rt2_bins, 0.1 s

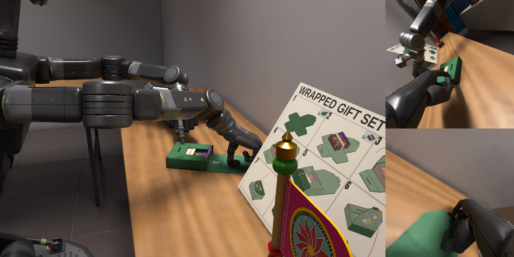R 709 -318 762, 5 -2 -100, 95 -32 5, 23, tips 17 21 106, 16 74 108, 6 44 74, -10 41 66, -21 39 60. L 579 -107 787, -1 -21 -98, 5 98 -21, 0, tips 33 -78 95, 29 -110 121, 6 -40 64, -10 -38 58, -22 -37 55. Base. Camera 299 -1102 1211, 28 89 -35, 95 -31 -2

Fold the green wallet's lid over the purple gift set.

0 126 129 127 128 128 128 196 128 128 128 128 128 128 128 128 128 128 128 128 128 128 128 128 128 128 128 128 128 255 128 128 128 128 128 128 128 128 128 128 128 128 128 128 128 128 128 128
